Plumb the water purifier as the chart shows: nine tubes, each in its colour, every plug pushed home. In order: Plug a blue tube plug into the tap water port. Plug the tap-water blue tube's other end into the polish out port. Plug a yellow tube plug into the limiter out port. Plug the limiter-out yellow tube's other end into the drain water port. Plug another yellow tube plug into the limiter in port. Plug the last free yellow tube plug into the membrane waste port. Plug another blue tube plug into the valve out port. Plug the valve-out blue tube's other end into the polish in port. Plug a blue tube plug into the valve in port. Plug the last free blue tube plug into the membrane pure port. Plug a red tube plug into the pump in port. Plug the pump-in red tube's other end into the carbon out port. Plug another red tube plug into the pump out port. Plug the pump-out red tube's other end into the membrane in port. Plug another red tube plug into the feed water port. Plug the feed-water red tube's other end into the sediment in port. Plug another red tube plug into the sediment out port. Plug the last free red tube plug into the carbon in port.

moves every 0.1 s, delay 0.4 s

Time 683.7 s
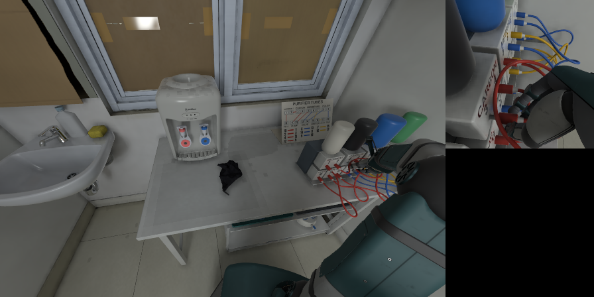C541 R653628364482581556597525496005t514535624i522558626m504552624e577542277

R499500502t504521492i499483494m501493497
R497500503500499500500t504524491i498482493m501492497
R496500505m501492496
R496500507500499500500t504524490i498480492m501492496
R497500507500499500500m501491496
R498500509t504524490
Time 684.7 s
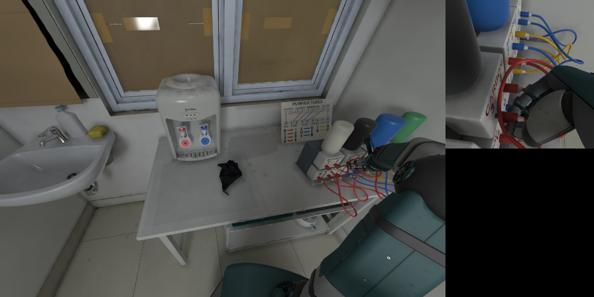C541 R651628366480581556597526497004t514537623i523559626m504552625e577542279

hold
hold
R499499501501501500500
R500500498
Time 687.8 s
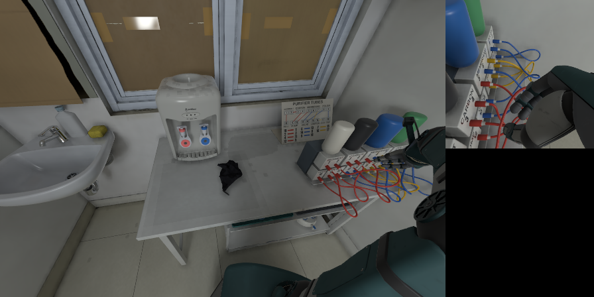C541 R648598345486581558596525488021t515530624i521566625m504566625e561533260

hold
hold
hold
Rt500498500i500503501m500499499
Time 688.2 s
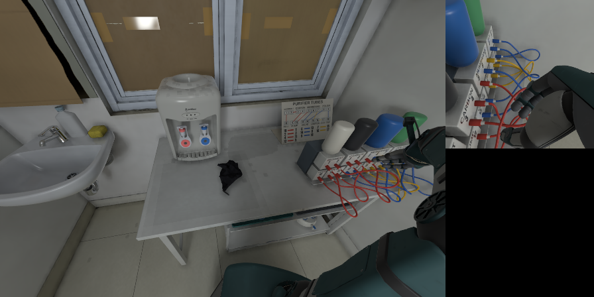C541 R648598345486581557596525488027t515526625i521568625m504568625e561533260

Rt500490501i499513502m500489492
Rt500477502i497524502m501478475
Rt500469499i495531498m502479461
Rt500475498m502489465
Rt500483496i497513496m501497478
Rt500492498m500499491
Rm500500494
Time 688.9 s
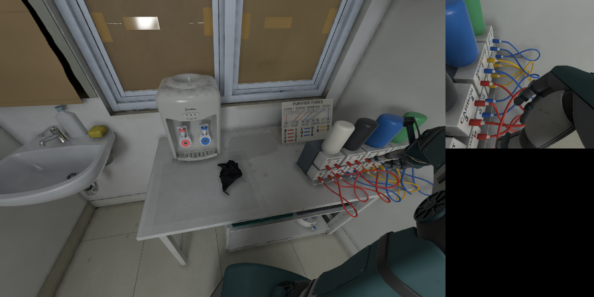C541 R648598345486581557596525488044t515510627i519587628m505550607e561533260

hold
hold
hold
hold
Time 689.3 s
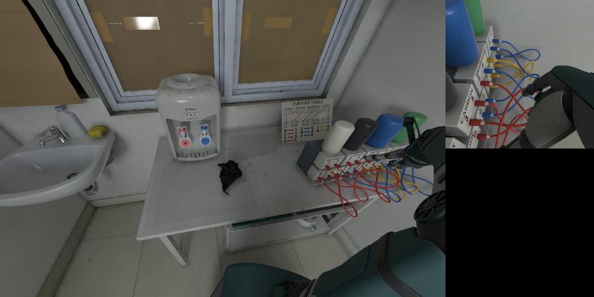C541 R648598345486581557596525488071t515488623i515605624m506543578e561533260

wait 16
R498501501500499500500t500501500i500498501
R487503502498495499500t500511501i500482502
R474507504497490498500t500514501
R459511506495485496500t500514500i500487500
R448514509494480496500t500513500i500490499
R443514510493478495500t500513500i500495500
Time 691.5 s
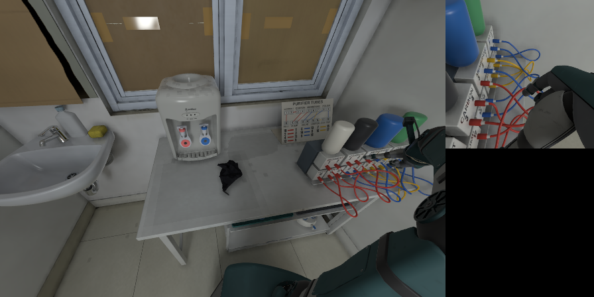C541 R648599345486581557596525489071t515488623i515605624m506544575e560533260

R442515510493477495500t500507500i500494500
R441515511493476495500t500505500
R440515512494475494500t500504500i500493500m500500499
R439515512494474494500t500502500i500499500m500500499
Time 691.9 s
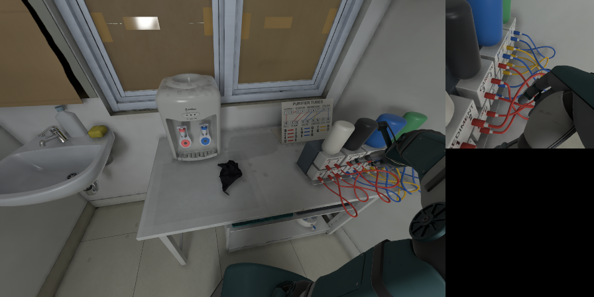C541 R632603347479585548598520508044t515505624i515585625m506544575e554533256

R438515512494474494500t501508499i501492499m500500499
R438515512495473494500t500499500i500502500m500500501
R438515511496472493500m500500501
R437515511496471492500
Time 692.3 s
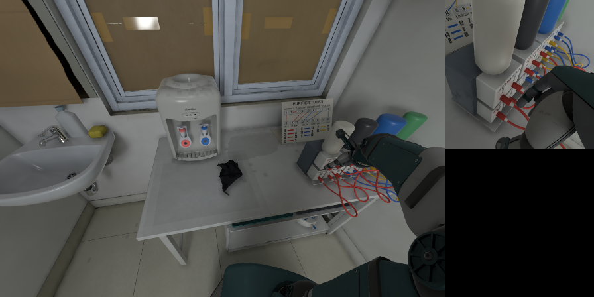C541 R608610350473591530591513540032t515514624i515579625m506544574e549532250

R436515510497469491500
R436515508498468490500
R439514507500467489500
R441514506501466488500
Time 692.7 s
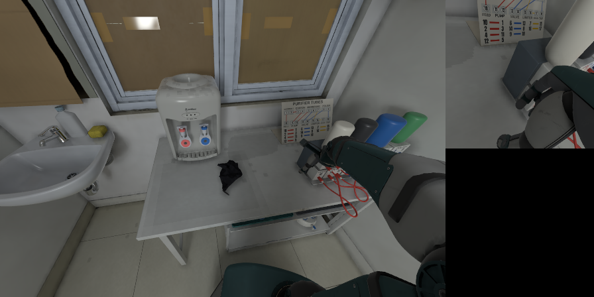C541 R584617353475596512570509571030t515516624i516578625m506544574e548532248

R442513504502467487500
R443513502504467487500
R443513502505467487500
R443513502505467487500
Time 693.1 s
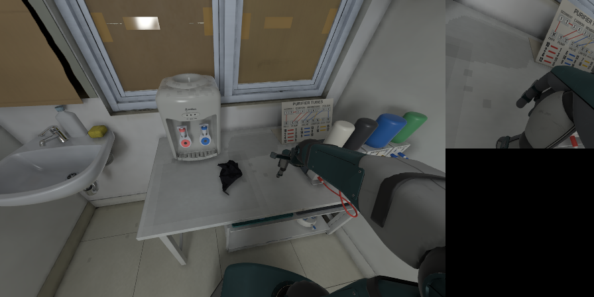C541 R560623356488599500531504595032t515514624i515579625m506544575e549532249

R443514501506467487500
R443515500507468487500
R445517500507469488500
R451522500507473489500
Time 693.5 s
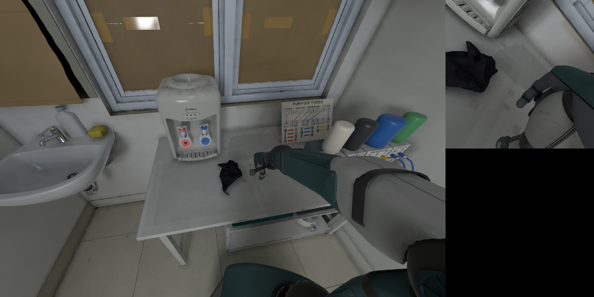C541 R538628358508600504482498598032t515514624i515579625m506544575e549532252

R460527499506478491500
R472530499504486495500
R484530499502493498500
R493528499
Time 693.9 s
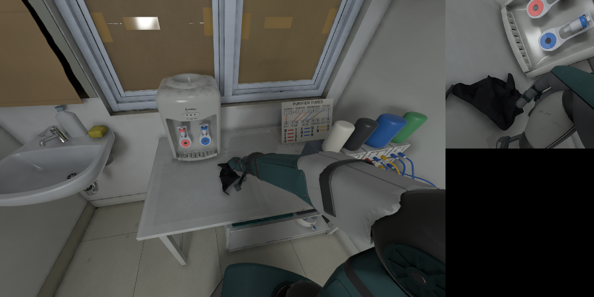C541 R517635359523595520438498579032t515514624i515579625m506544575e546533259

R497526499
R498522499
R499516499
R500509499
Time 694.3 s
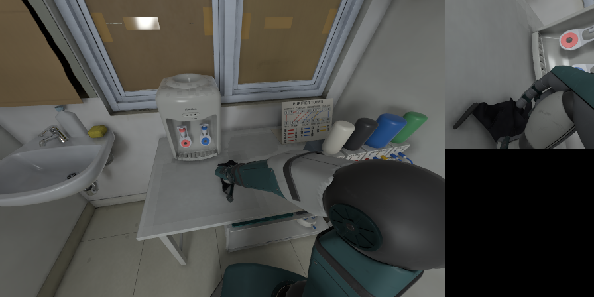C541 R506645360526592531423500564032t515514624i515579625m506544575e541535270

hold
R500502500
hold
hold
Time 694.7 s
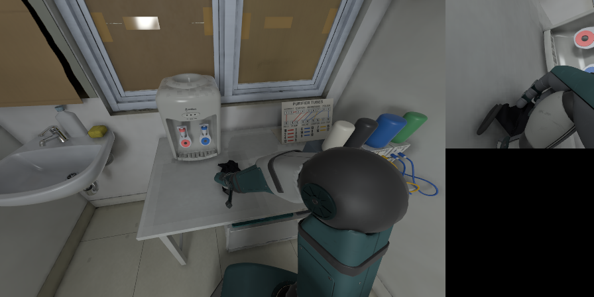C542 R505655359526591531422500563032t515514624i515579625m506544575e538537277

hold
Rt501502500i500499500
Rt501506500i500495500
R500501500
R500500500
Rt501504500i501495500
Rt501504500i501495500
Ri500495500
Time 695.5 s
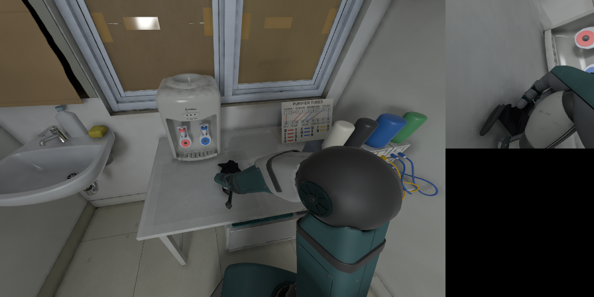C541 R505656360525591532422500563030t514516624i515577625m506544575e538537278

Rt500504500i500495500
Rt500504500i500495500
Rt500504500i500495500
Rt500504500i500495500
R501500500t500504500i500494500
Rt500504500i500494500
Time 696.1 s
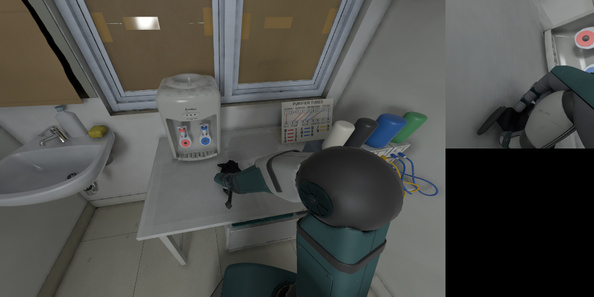C541 R505656360525591532422500563021t515522624i515571625m506544575e538537277

Rt500504500i500494500
Rt500504500i501493500
R500501500t500504500i501493500
Rt500504500i501492499
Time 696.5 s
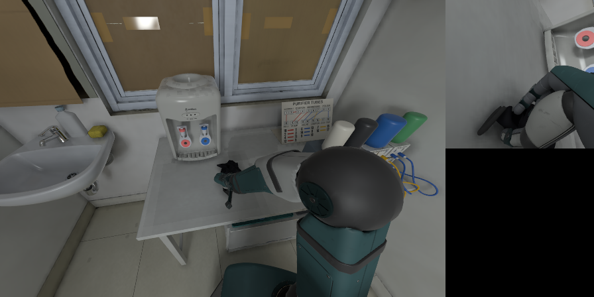C541 R505656359525591532422500563014t515526624i515566626m506544575e538537277

Rt500504500i501492499
Rt500504500i501492499
Rt500505500i501494499
Rt500505500i501494498
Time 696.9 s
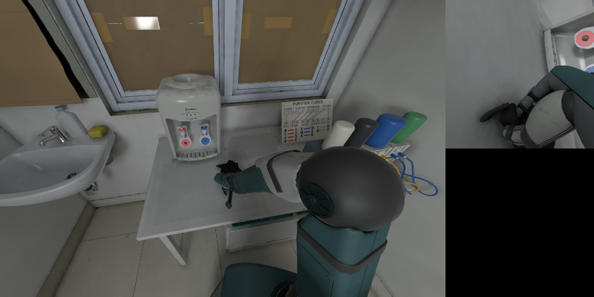C541 R505656360525591532422500563006t515531624i515559626m506544575e538537277

Rt500505500i501495499
Rt500506500
Rt500504499i500499500
Rt501515495i502486495m500500498
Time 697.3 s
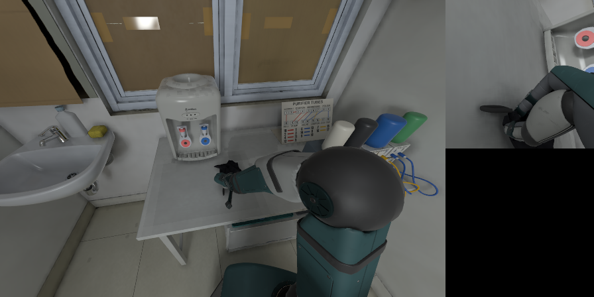C541 R505656360525591532422500563000t515535625i516552626m506544575e538537277

Rt503526489i505474488m500500497
Rt505534483i507468482m500500497
Rm500500497
Rt504533484m500500497
Rm500500497
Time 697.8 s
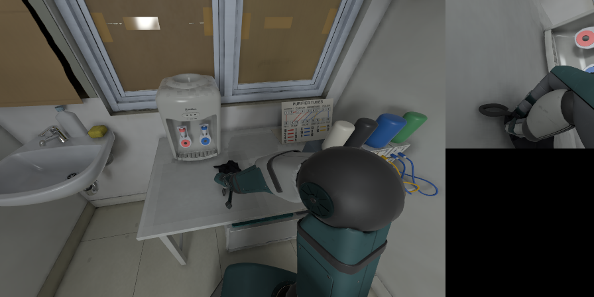C541 R505656359525591531422500563000t515538625i516552626m506544574e538537277

Rm500500497
Rm500500497
Rm500500497
Rm500500497
Rm500500497
Rm500501498
R499499501m500501498
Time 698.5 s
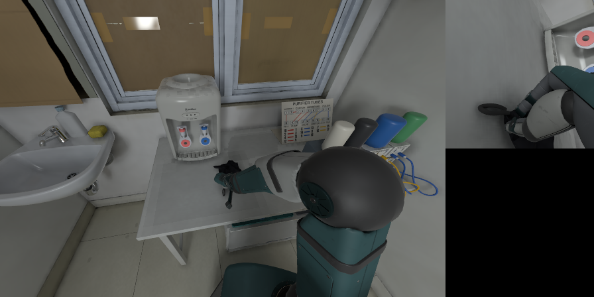C541 R505656359525591531422500563000t515538625i517551626m506544567e538537277

R497495503499501501500
R494491506498503503500t504531485i506470484
R489490510495507506500t503524490i505477489
R485492514493511509500t502517494i503484494
R483495517492513510500
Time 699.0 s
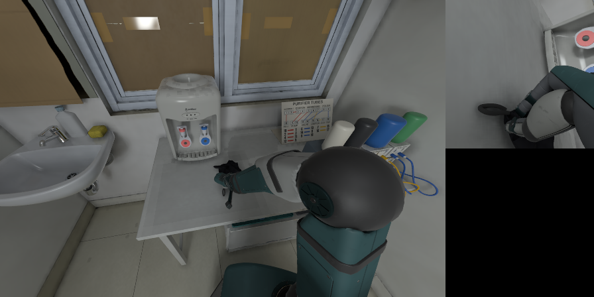C541 R505656359525591531422500563000t515539625i517551626m506545563e538537277

R483496517492514510500
R484499516492515510500
R487500517493515510500
R489501518493515510500
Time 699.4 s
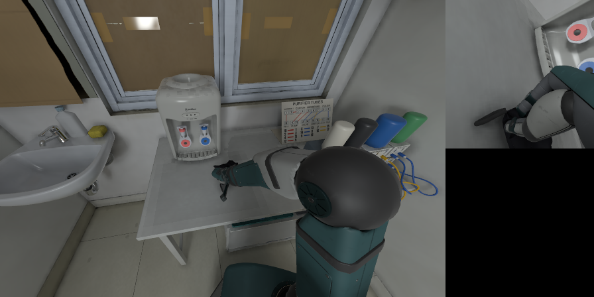C541 R500653363521595523429499570000t515538625i517552626m506545562e537538278

R491503517494516510500
R493505517495516510500
R495506515496514509500
R497506511498510507500
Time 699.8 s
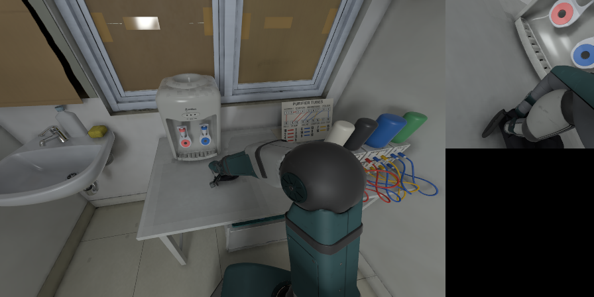C541 R494652369511599509444498583000t515537625i517551625m506545562e534541284

R499505507499507505500
R500503503
hold
hold
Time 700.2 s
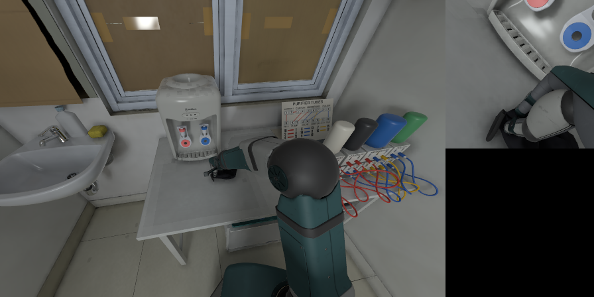C541 R490654377495600498467500594000t515537625i517551625m506545562e532544290

R500500497500498498500
R500499493501495497500
R499500488502492496500
R498500485502491495500
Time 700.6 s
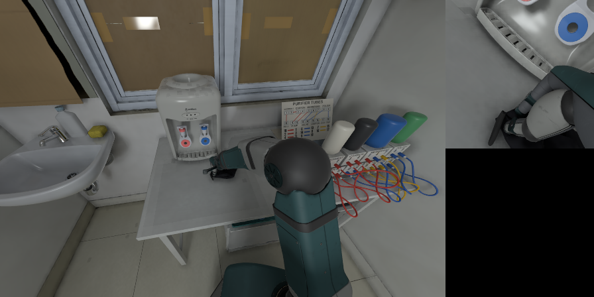C541 R489655379491600498473500596000t515537625i517551625m506545562e531545292

R498501487501492495500
R499502491501494497500
R499501495501497498500
hold
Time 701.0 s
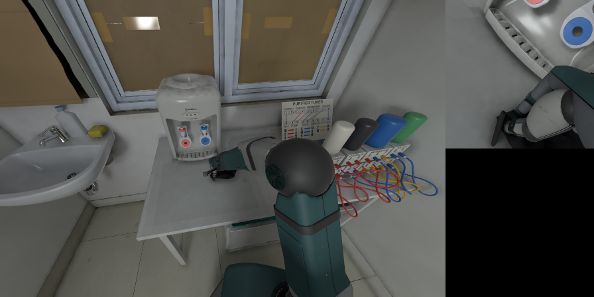C541 R489655376495600499466499594000t515537625i517551625m506545562e531544291

hold
hold
Rt501516495i502487495m500500501
R500500500500500500500t500504498i500500499m500499505
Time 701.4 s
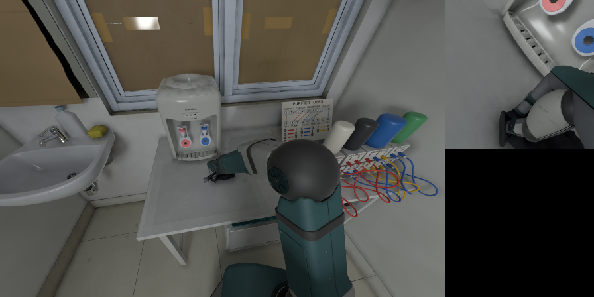C541 R489656372500600501458500591000t515537625i517551625m506545562e531543288

Rt500491499i498516501m500498508
Rt500487499i498519501m500500506
Rt500486500i498522500m500500506
Rt500492500i500512498m500500502
Rm500500502
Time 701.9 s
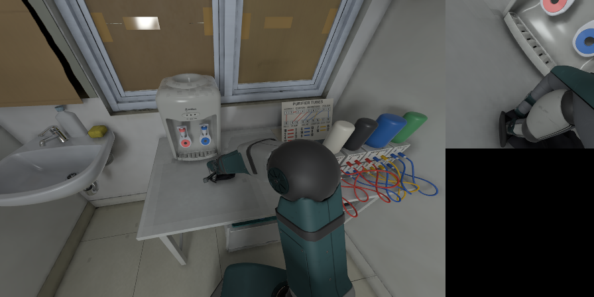C541 R489656372500600500458500591000t515536625i517551626m506544566e531543288

Ri500499500m500500502
Ri500498501
Rt500506499i500498500
Rt501512498i501493498m500500498
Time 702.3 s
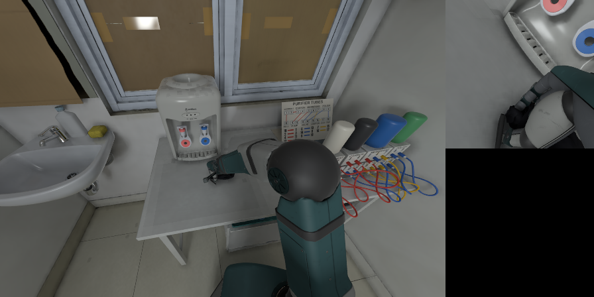C541 R489656372500600500458500591020t515523624i515573625m506543572e531543288

Rt501513498i501492498m500500497
Rt500507499i500496499m500500497
Rt500501500m500500497
Ri500502501m500500497
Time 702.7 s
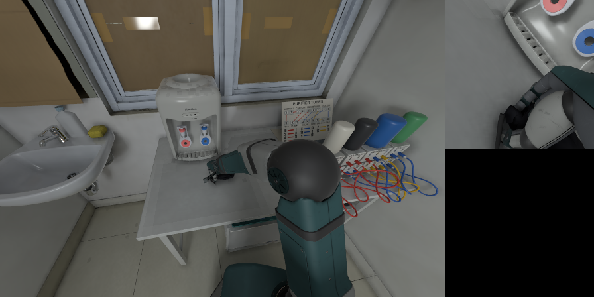C541 R489656372500600500458500591016t515526624i515571625m506543574e531543288

Rt500498501i500502501m500500497
Ri500502501
Rt500498501m500500501
Rm500500502
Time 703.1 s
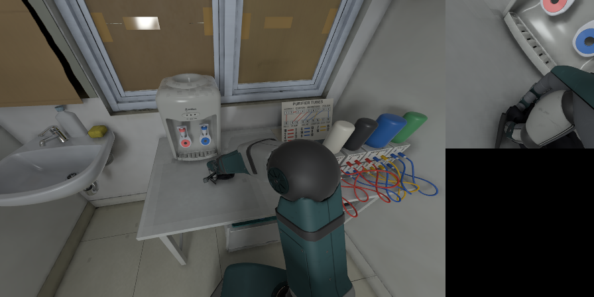C541 R489656372500600500458500591005t516535623i516565624m507543570e531543288

Rm500500503
Ri500501500
R501497500m500500502
R501491500t500497500m500500502
R500483498t499492500i499502500m500500502
R499475496t499491500i499503500m500500502
R496468493498499499500t500490500i500505500m500500502
